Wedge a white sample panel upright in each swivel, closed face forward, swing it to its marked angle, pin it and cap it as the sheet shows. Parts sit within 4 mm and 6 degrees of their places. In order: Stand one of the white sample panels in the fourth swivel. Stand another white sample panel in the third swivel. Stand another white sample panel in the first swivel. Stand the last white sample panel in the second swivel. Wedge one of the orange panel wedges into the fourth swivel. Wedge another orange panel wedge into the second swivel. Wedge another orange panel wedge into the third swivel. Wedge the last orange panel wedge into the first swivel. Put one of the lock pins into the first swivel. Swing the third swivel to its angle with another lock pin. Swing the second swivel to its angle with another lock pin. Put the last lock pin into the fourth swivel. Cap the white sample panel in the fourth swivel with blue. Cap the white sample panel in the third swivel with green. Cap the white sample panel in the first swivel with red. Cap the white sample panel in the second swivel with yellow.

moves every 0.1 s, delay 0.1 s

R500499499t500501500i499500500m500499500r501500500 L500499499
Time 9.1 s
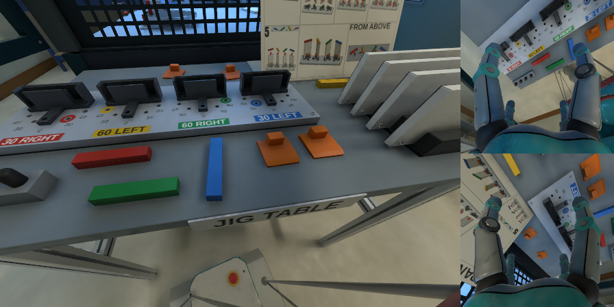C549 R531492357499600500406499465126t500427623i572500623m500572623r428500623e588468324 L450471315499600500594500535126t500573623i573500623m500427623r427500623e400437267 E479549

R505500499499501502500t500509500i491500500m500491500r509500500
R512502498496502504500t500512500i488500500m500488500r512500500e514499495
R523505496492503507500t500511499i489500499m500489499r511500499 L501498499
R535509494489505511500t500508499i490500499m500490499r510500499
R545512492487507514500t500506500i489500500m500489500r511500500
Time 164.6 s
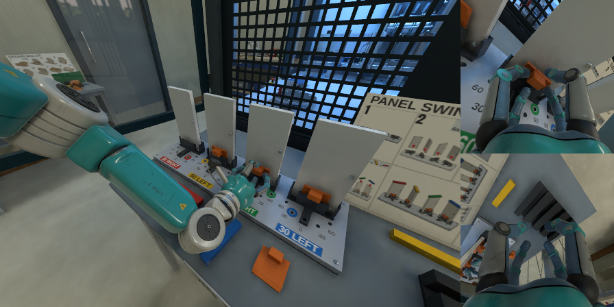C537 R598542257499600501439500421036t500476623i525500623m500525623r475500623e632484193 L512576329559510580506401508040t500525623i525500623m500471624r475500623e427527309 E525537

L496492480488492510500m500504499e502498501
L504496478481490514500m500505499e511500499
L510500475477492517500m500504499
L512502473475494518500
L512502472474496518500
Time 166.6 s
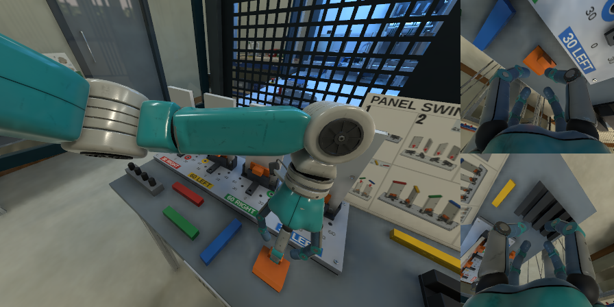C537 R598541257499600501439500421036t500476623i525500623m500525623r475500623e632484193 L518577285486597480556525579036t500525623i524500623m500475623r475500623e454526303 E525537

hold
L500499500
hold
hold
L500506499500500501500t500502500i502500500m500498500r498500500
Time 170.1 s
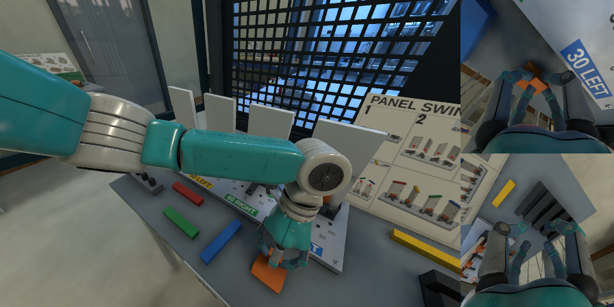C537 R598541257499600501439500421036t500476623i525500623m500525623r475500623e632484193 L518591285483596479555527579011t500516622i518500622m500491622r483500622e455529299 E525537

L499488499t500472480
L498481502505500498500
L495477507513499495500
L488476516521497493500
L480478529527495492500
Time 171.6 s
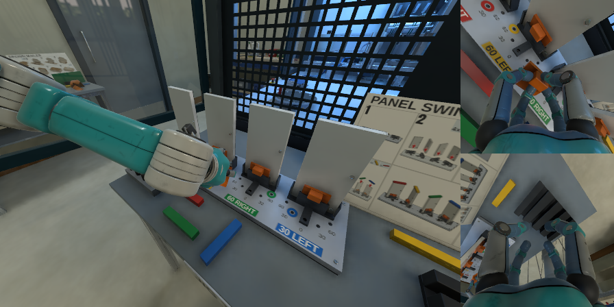C537 R598542257499600501439500421036t500476623i525500623m500525623r475500623e632484193 L484570333519562576528422557011t500516622i517500622m500491622r483500622e405516313 E525537

L461495539520503490500i462501469r539501466
L461494539519505490500
L460492539518507491500
L461491539516508492500
L462491539513510493500
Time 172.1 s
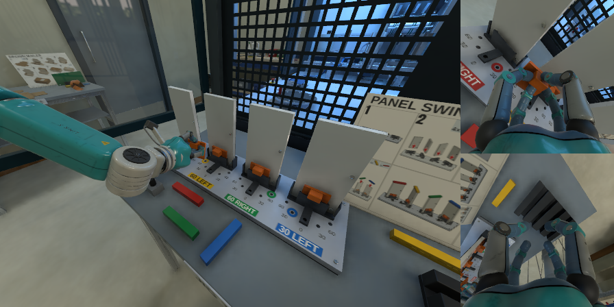C537 R598542257499600501439500421036t500476623i525500623m500525623r475500623e632484193 L464567355535528589515404524011t500516622i518500622m500491622r483500622e386507309 E525537

L465490538510512494500e481479497
L472493534506512495500i462501469r539501466e489483500
L485498527502512496500i462501469r539501466e498491503
L495502518499509497500i462501469r539501466
L500503510498506498500i462501469r539501466
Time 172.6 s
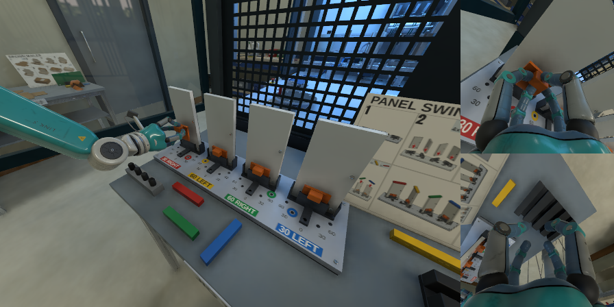C537 R598542257499600501439500421036t500476623i525500623m500525623r475500623e632484193 L451564373555514582510401510011t500516622i518500622m500491622r483500622e381500309 E525537

L502502503i462501469r539501466
L501500500500501500500i462502469r539501466
Li462502469r539502466
Li462502469r539502466
L500498500i462502469r539502466
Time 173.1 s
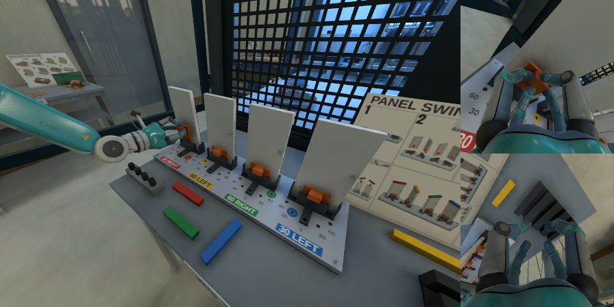C537 R598542257499600501439500421036t500476623i525500623m500525623r475500623e632484193 L451565375559515580509401512011t500516622i518500622m500491622r483500622e381501309 E525537

Li462502469r539502466
Li462502469r539502466
Li462502469r539502466
Li462502469r539502466
L501500501i462502469r539502466
L504502503500500499500t500472479i462502469r539502466
L506505505i462502469r539502466
L505507505501500499500i462502469r539502466
L502508503i462502469r539502466
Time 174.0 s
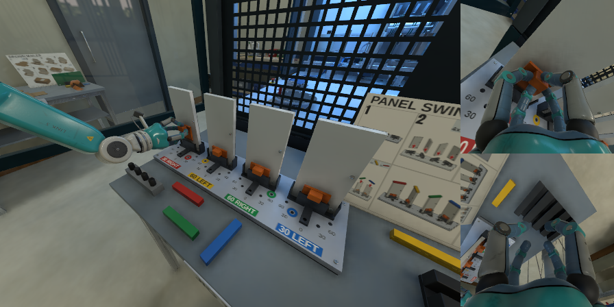C537 R598542257499600501439500421036t500476623i525500623m500525623r475500623e632484193 L453567376559514580508401511011t500516622i518500622m500491622r483500622e384504310 E525537

L501509500i462502469r539502466
L500510499i462502469r539502466
L499511499i462502469r539502466
L499511499i462502469r539502466
L500511499i462502469r539502466
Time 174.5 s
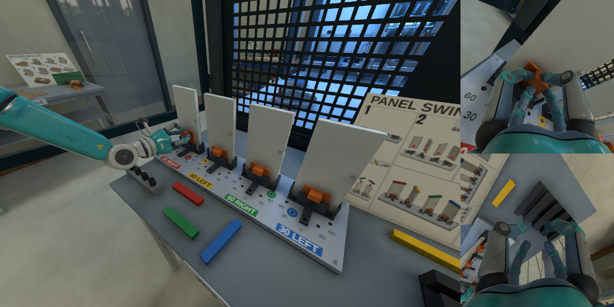C537 R598542257499600501439500421036t500476623i525500623m500525623r475500623e632484193 L454573377559513580508401511011t500516622i518500622m500491622r483500622e387508309 E525537

L499510499i462502469r539502466
L499507499i462502469r539502466
L499503500i462502469r539502466
Li462502469r539502466
L500499499i462503469r539502466
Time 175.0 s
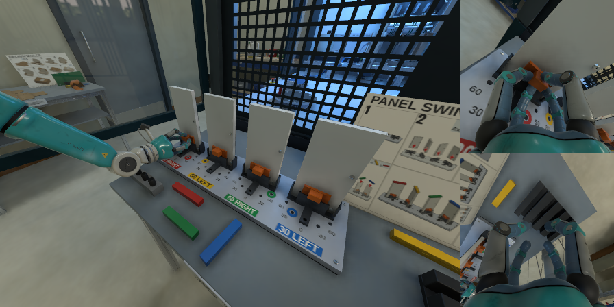C537 R598542257499600501439500421036t500476623i525500623m500525623r475500623e632484193 L453578377559513580507401511011t500516622i518500622m500491622r483500622e389511309 E525537

Li462503469r539502466
Li462503469r539502466
Li462503469r539502466
Li462503469r539503466
Li462503469r539503466
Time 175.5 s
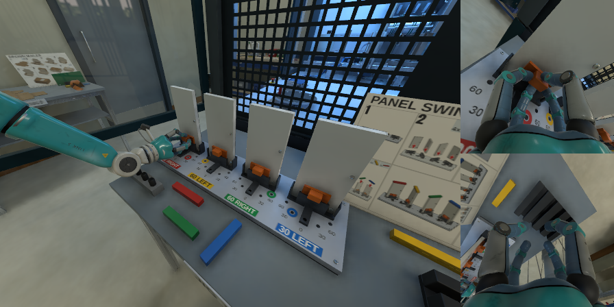C537 R598542257499600501439500421036t500476623i525500623m500525623r475500623e632484193 L454578377559513580508401511011t500516622i518500622m500491622r483500622e389511309 E525537

Lt500484491i478502487m500521485r523502486
Lt500501500i499500500m500501500r501500500
Lt500501500i501500500m500499500r499500500
Lt500502500i502500500m500498500r498500500
Lt500503499i503500499m500497499r497500499
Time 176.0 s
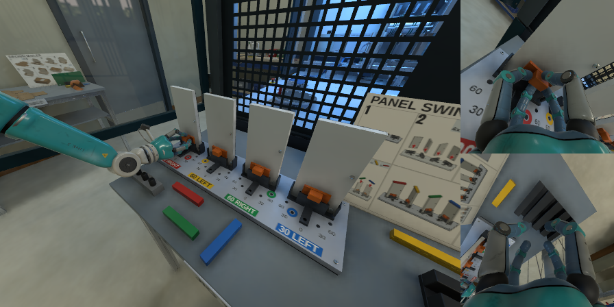C537 R598542257499600501439500421036t500476623i525500623m500525623r475500623e632484193 L454578377559513580508401511015t500518622i520500622m500490623r481500623e389511309 E525537

Lt500505500i505500500m500490500r495500500
Lt500506500i505500500m500484500
Lt500503501i502500501m500488501
L498499496m500491501
L494498492t500500501i500500501m500492502
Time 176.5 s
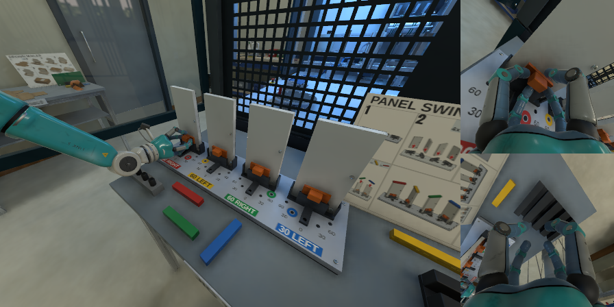C537 R598542257499600501439500421036t500476623i525500623m500525623r475500623e632484193 L454577377559513580507401510031t500525622i525500622m500481622r476500623e389511309 E525537

L490494487499499499500m500492501
L487489483499498498500m500494501
L488488483495492495500m500500501
L489492488489484490500m500502500
L489496491485479487500m500503500e493497496
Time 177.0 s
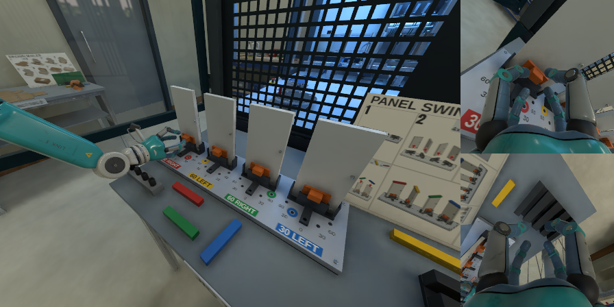C537 R598542257499600501439500421036t500476623i525500623m500525623r475500623e632484193 L448573370552515584501401517038t500525623i525500623m500473624r476500623e381507305 E525537

L487498493483477487500
L485498495482476487500
L484499494481476487500
L484499494480477488500
L484499494480478488500
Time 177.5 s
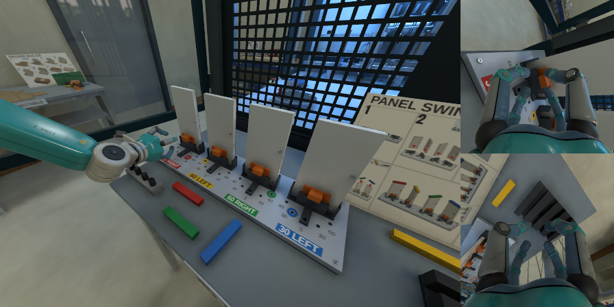C537 R598541257499600501439500421036t500476623i525500623m500525623r475500623e632484193 L440573367520536591465416541036t500525623i525500623m500475623r476500623e378504304 E525537

L484498494479478488500
L483498493479478488500
L482497492479478487500
L482496491478478487500
L482495490478478487500
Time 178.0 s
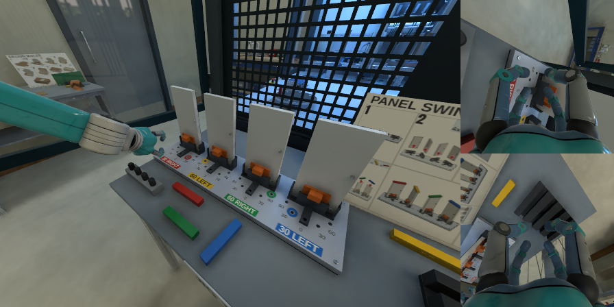C537 R598541257499600501439500421036t500476623i525500623m500525623r475500623e632484193 L430573363497567574430446546036t500525623i525500623m500475623r476500623e374495305 E525537

L482495489478479487500
L482494488479479486500
L481494488479479485500
L481494487480479484500
L481494487481479484500
